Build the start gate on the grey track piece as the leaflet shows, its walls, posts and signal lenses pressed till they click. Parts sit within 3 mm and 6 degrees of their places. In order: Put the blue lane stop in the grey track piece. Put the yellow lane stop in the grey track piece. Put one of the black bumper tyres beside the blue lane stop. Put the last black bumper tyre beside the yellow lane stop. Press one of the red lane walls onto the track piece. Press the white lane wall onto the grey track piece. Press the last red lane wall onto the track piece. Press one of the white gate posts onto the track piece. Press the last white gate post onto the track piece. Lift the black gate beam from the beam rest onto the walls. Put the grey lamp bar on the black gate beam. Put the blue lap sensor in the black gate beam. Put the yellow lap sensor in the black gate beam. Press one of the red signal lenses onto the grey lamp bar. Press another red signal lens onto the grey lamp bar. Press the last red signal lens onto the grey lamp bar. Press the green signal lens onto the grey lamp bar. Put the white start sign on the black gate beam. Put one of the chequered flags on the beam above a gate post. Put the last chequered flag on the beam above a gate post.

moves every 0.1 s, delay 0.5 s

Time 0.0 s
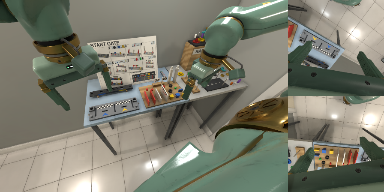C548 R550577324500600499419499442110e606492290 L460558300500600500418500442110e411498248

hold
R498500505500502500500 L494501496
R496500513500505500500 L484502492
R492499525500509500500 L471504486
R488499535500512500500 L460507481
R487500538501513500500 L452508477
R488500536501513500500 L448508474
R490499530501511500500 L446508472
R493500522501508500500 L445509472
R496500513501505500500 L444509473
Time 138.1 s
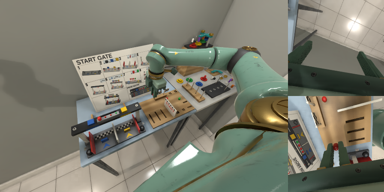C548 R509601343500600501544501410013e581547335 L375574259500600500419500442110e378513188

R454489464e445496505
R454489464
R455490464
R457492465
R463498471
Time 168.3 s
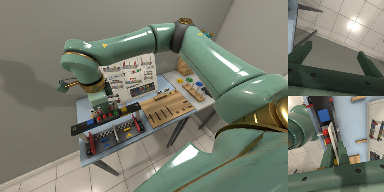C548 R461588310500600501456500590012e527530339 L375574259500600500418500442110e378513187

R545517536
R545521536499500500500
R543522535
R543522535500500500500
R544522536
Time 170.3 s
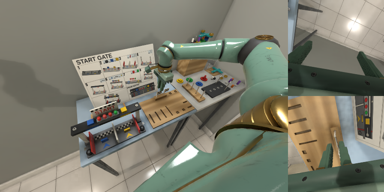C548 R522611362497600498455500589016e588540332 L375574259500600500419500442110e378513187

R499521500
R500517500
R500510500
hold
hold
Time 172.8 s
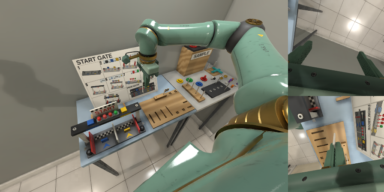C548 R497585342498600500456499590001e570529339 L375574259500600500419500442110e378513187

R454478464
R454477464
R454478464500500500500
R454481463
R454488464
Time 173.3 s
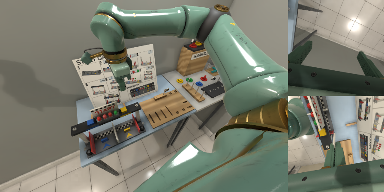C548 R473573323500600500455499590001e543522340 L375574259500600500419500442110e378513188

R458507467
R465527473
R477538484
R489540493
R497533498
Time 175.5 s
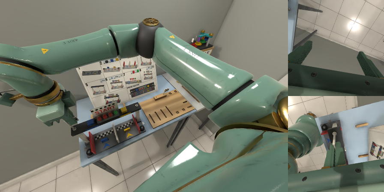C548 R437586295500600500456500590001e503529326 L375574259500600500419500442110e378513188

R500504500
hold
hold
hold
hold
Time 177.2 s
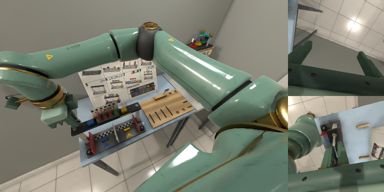C548 R438587295500600500456500590010e503528326 L375574259500600500419500442110e378513187

R550509536
R550516536
R550517535
R550518535500500500500
R550518536
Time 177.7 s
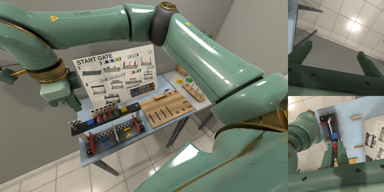C548 R450572305499600500456499590017e520521334 L375574259501600500419500442110e378513188

R550517536
R549517535
R549517535
R549518536500500500500
R549517535
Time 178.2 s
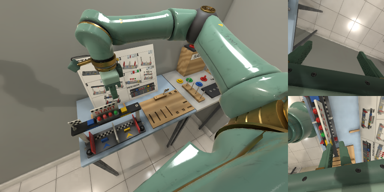C548 R475580324498600500456499590017e549526342 L375574259501600500418500442110e378513188

R549517535
R549517535
R548517536500500500500
R547519535
R544523532
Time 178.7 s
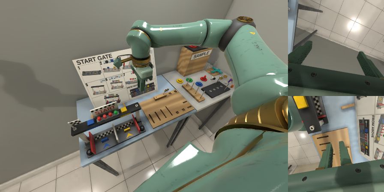C548 R500589342498600499455499590017e576532337 L375574259501600500419500442110e378513188

R535527525
R525529518
R513526509
R505520503
R501511500
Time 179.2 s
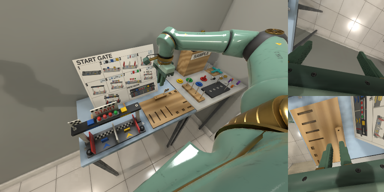C548 R525598361497600499455500589017e592537330 L375574259500600500419500442110e378513188

hold
hold
hold
R499508500
R499518500
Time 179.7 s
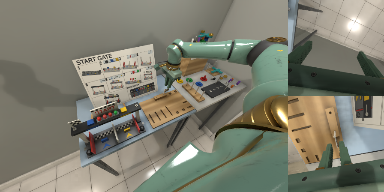C548 R534611368497600499455500590017e594540329 L375574259500600500419500442110e378513188

R500521499
R501517499
R500510499
hold
R500500500
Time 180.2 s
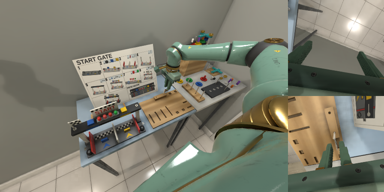C548 R533615368497600499455500590017e593541329 L375574259500600500419500442110e378513188

R500499500499500500483
hold
hold
hold
R501498500
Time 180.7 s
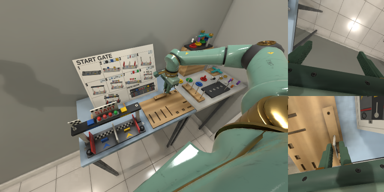C548 R533620368497600499456500590017e592542330 L375574259500600500418500442110e378513188

R501489500
R500477499501501500500
R498465497501506500500
R494458494500512500500
R490461490500521500500
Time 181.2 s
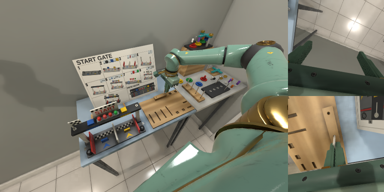C548 R533620368497600498455501590001e592542330 L375574259500600500419500442110e378513188

R486468486499530500500e500490500
R484475483499535500500
R482480482500536499500
R482484482500536499500
R482487482499536500500
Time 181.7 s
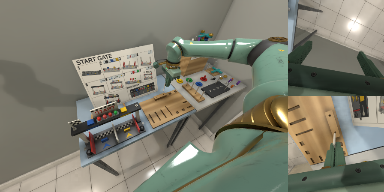C548 R531603365497600500472500596001e594539328 L375574259500600500419500442110e378513188

R482489481499536500500
R483491482500535500500
R483492482500535500500
R483492482499535500500
R483492482499536500500e487496507
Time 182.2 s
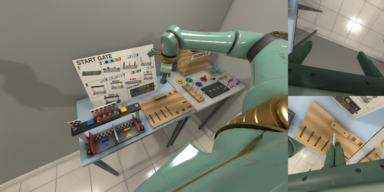C548 R522593356498600501536500593001e591536330 L375574260500600500419500442110e378513188

R483492482499536500500
R483492483500536500500
R483492483500535500500
R483492482499536500500
R483492482499536500500
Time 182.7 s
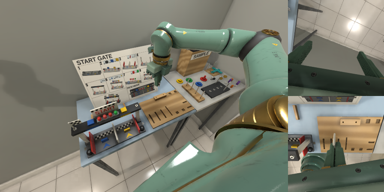C548 R513589347499600501585500553001e585535334 L375574260500600500419500442110e378513188

R483492481499535500500
R482492481500535500500
R481491480500536500500
R480490480499536501500
R479491478499535501500
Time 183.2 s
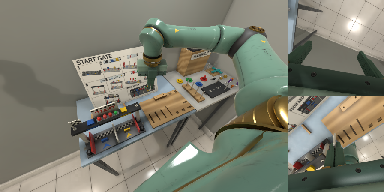C548 R504585338500600501600500491001e577535338 L375574259500600500419500442110e378513188

R479492478500534500500
R479496478500531500500
R482502481499525500500
R489509488499515501500
R495514494
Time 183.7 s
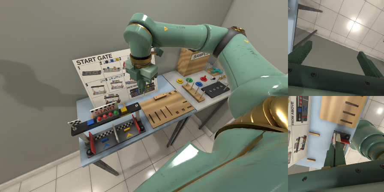C548 R494580327500600501574500433001e565536341 L375574259500600500419500442110e378513188

R499511498500501500500
hold
hold
hold
hold
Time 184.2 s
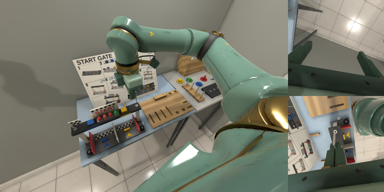C548 R487582320500600500544500410001e554541342 L375574259500600500418500442110e378513188

hold
R500500500
R501503500
R501505500
R501505500
R501505500
R501505500
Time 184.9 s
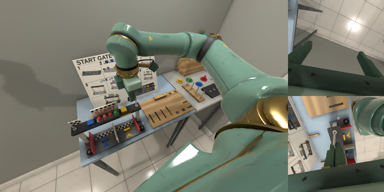C548 R487584320500600500544500410001e554541342 L375574259500600500419500442110e378513188

R500505500
R500507500
R500505500
R500505499
R500505500
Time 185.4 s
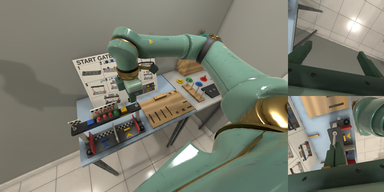C548 R487586320500600500544500410001e555543343 L375574260500600500419500442110e378513188

R500505500
R500503500
hold
hold
hold
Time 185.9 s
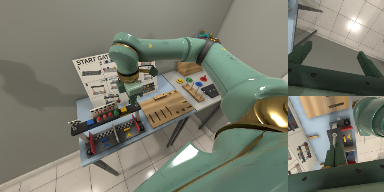C548 R487589320500600500544500410001e555544342 L375574259500600500419500442110e378513188

R500500500500500501510
R500500500500500501509
hold
hold
R500497499
R500489499
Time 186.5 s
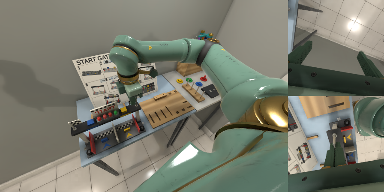C548 R487590320500600500544500410011e555545342 L375574259500600500419500442110e378513188

R501479500
R506468499
R512461498500500499540
R521466496500500499540
R528476496500499500540
R527487496500500500514
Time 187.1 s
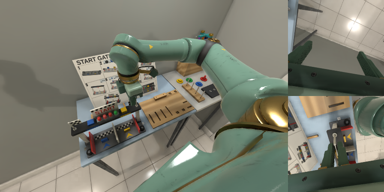C548 R487587320500600500544500410010e555543342 L375574259500600500419500442110e378513188

R521493497
R511497498
R504499499
hold
hold
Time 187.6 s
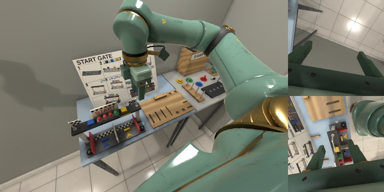C548 R496572319500600501545501411060e564535341 L375574259501600500419500442110e378513188

hold
hold
hold
hold
hold
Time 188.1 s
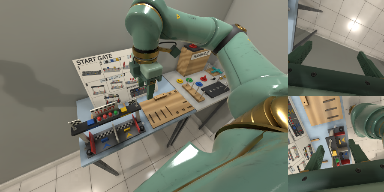C548 R500571318500600501544500410060e566534341 L375574259500600500419500442110e378513188

hold
hold
hold
hold
hold
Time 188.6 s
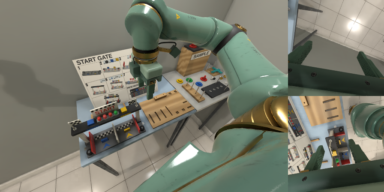C548 R500571318500600501544500410060e566534341 L375574259500600500419500442110e378513188

done
